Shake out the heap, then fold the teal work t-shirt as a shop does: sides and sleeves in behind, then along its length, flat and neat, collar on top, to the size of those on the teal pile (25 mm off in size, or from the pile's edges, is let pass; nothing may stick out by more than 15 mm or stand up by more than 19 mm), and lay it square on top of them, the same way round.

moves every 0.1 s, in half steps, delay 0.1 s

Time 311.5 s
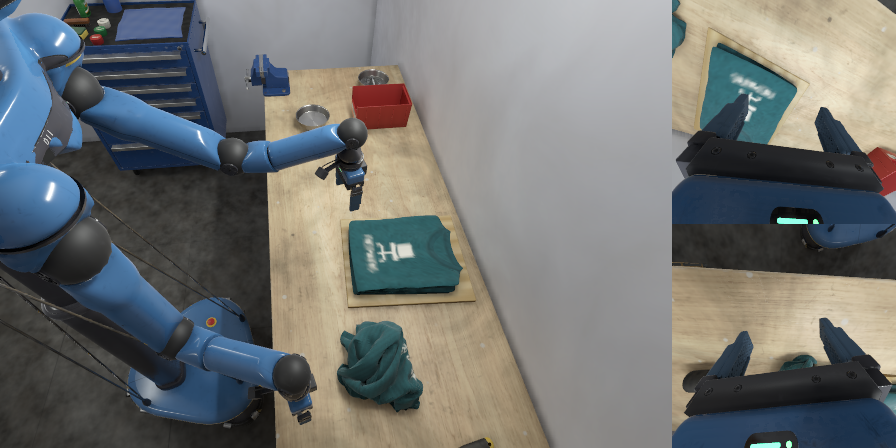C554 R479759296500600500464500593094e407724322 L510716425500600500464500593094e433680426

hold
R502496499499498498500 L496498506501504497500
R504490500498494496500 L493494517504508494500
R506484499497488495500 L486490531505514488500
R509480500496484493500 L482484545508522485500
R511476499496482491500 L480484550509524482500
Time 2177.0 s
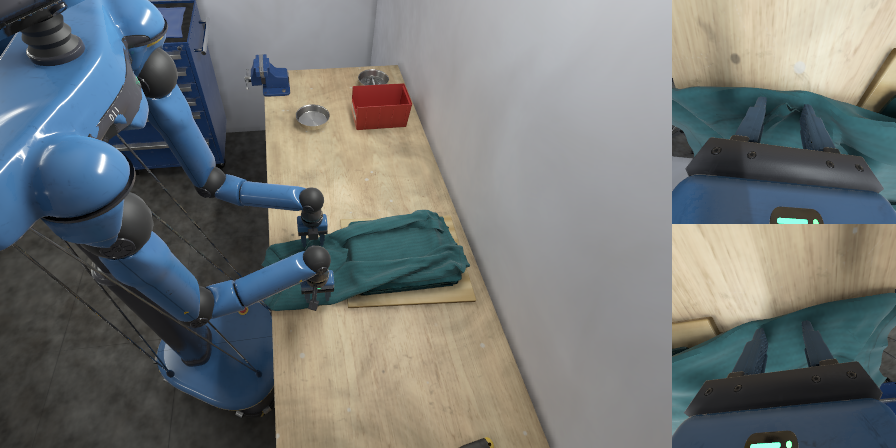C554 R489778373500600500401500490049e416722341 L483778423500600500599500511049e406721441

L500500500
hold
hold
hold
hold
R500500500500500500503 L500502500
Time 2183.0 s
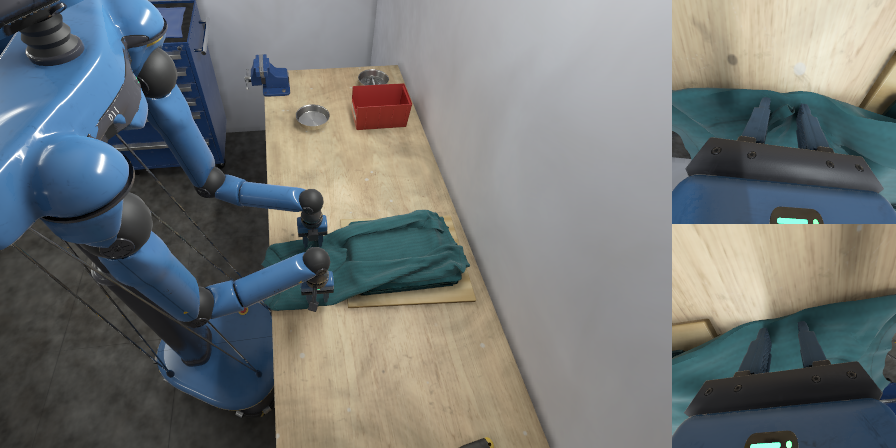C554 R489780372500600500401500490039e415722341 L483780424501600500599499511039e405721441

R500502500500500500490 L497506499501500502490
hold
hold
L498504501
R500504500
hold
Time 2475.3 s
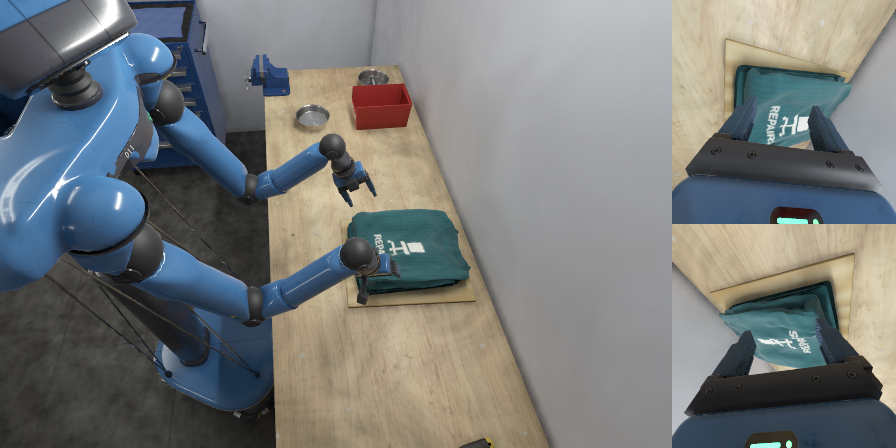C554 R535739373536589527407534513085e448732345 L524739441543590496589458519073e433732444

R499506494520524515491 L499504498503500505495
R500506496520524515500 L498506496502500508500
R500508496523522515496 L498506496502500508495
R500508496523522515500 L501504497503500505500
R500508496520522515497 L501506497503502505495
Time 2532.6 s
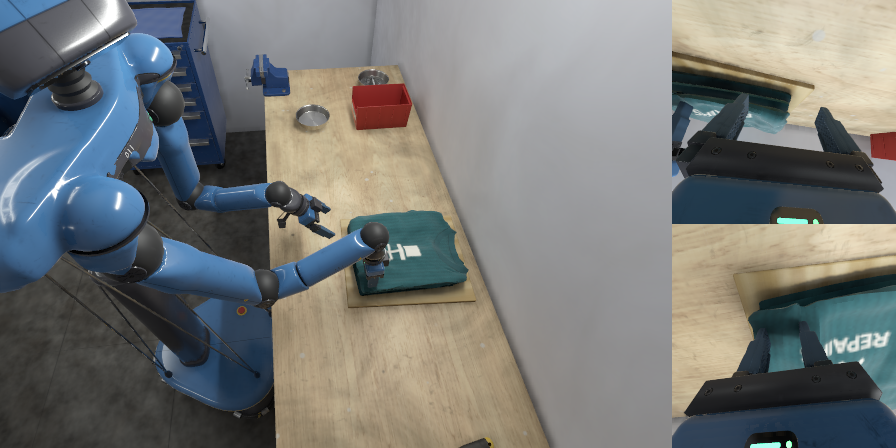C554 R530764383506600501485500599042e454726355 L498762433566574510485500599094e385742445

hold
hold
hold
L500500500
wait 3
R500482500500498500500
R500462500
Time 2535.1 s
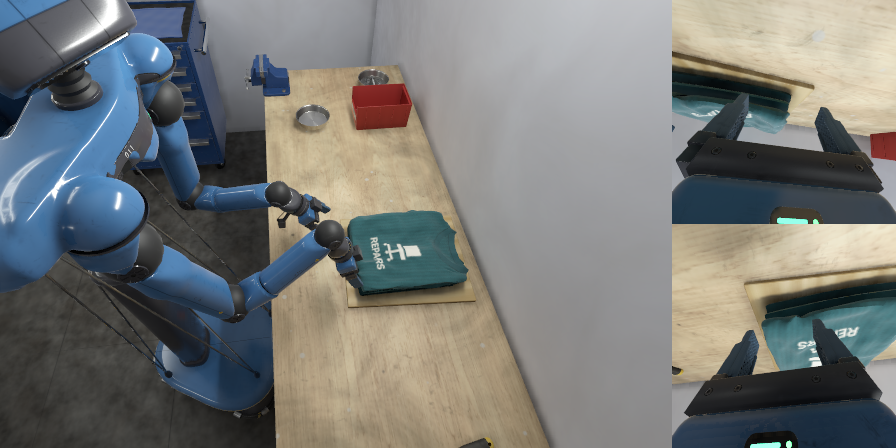C554 R516753382537593506484500599076e432738348 L498762433566574510485500599094e385742445

R470518497504502471507
R467522496504500471500
R467526496504500471504
R471524496505500478500
R479520497504500485500
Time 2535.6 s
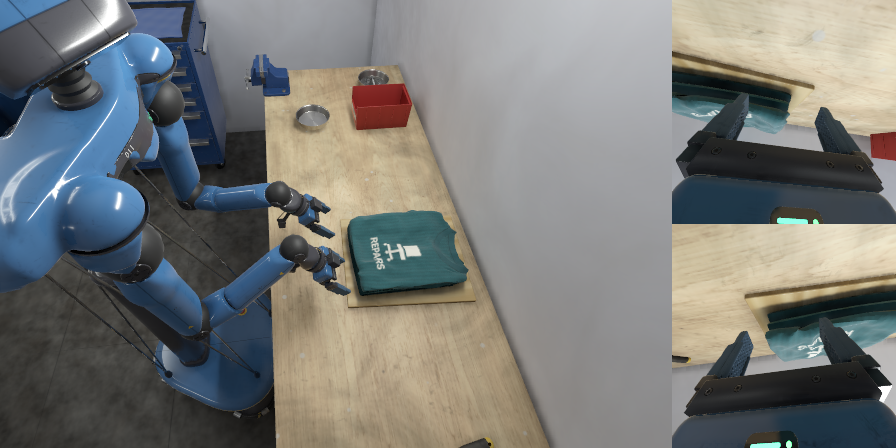C554 R508759381561579509485500599094e408742338 L498762433566574510485500599094e385742445

R489512501502500490500
hold
hold
hold
R499498498
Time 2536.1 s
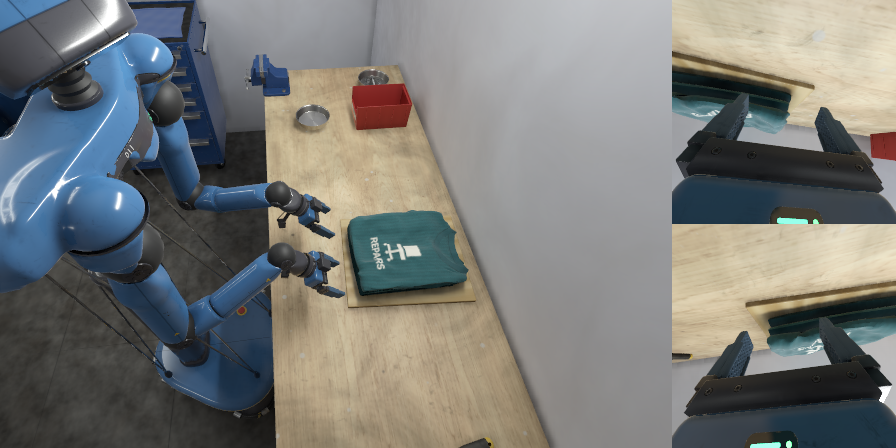C554 R505762380567574510485500599094e401742333 L498762433566574510485500599094e385742445

R499490498e500488500 L500490500e498488501
R500478500e500474500 L500476500e498474501
R500464500e501462502 L500464500e498462501
R498454501e503460501 L498454501e500458500
R500446500e504458503 L498446501e502458499
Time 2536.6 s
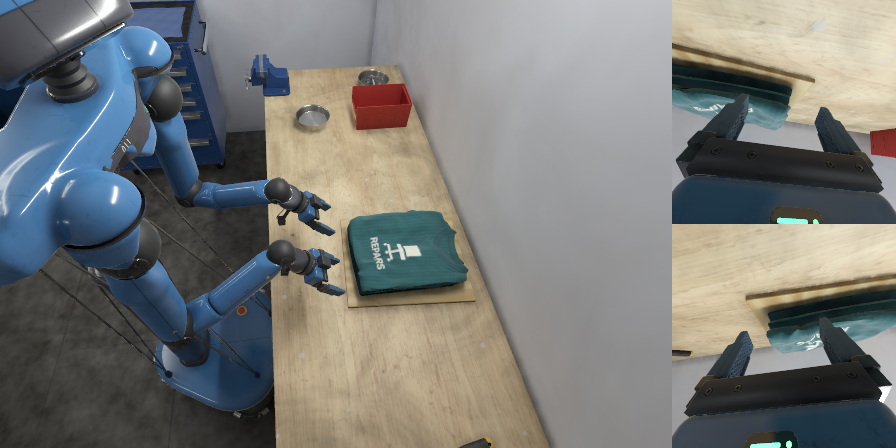C554 R505757380567574510485500599094e401737333 L498757433566574510485500599094e385737445

R500452500e504458503 L500452500e502458499
R500458500e501458502 L502458499e500458500
R500460500e500458500 L500460500e500458500
R500460500e500458500 L500458500e500458500
R499458498e500458500 L500458500e500458500
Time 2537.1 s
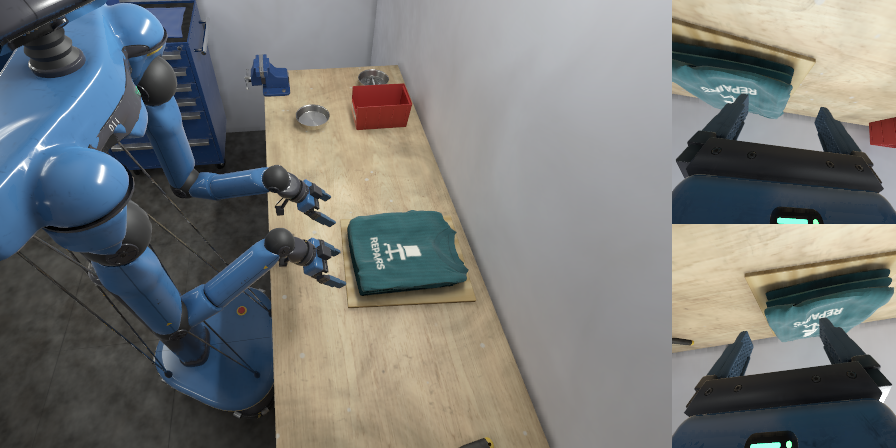C554 R505744380567574510485499599094e402726334 L498744433566574510485500599094e385725445

R497460499e500458500 L499460498e500458500
R498468501e499460498 L499468498e496458502
R500484500e499472498 L500482500e496470502
hold
hold
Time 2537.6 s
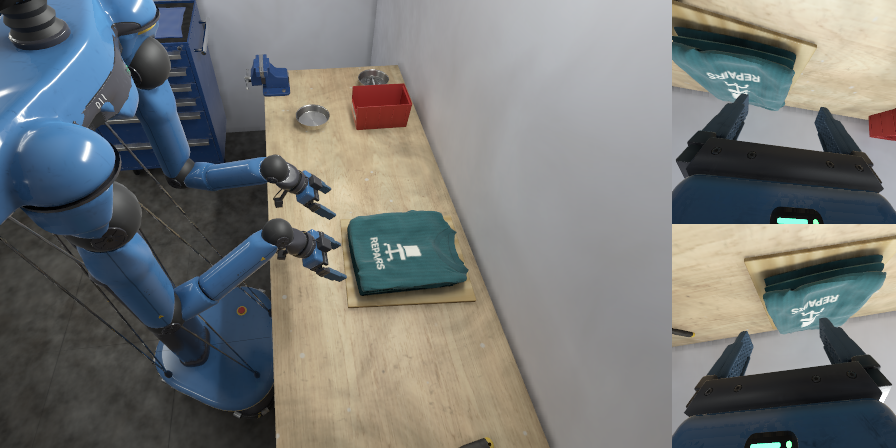C554 R505735380567574510485500599094e401715333 L498735433566574510485500599094e384715445

L500500500
hold
hold
hold
hold
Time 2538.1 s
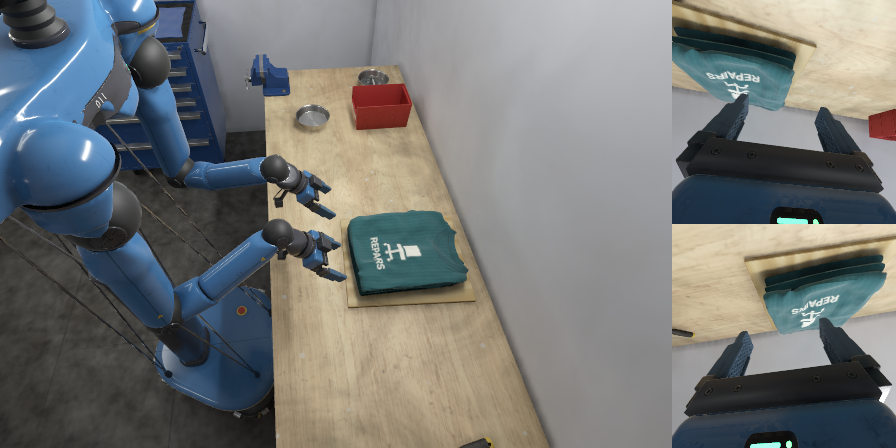C554 R505735380567574510485500599094e401715333 L498735433566574510485500599094e384715445

hold
hold
hold
hold
hold
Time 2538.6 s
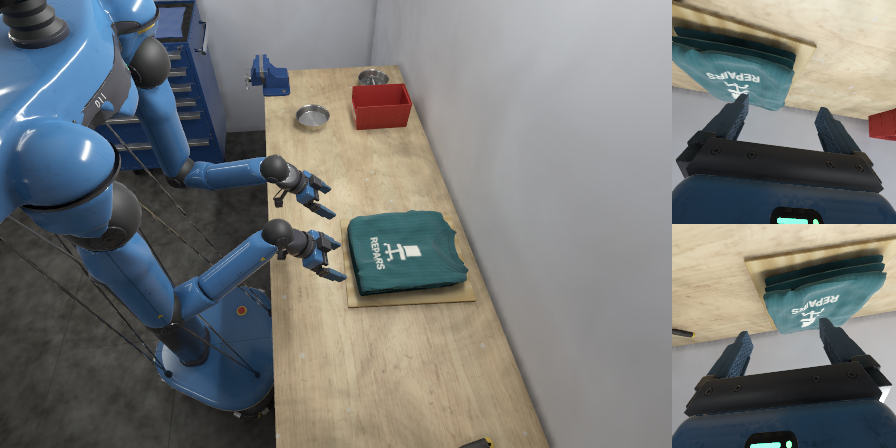C554 R505735380567574510485499599094e401715333 L498735433566574510485500599094e384715445

done
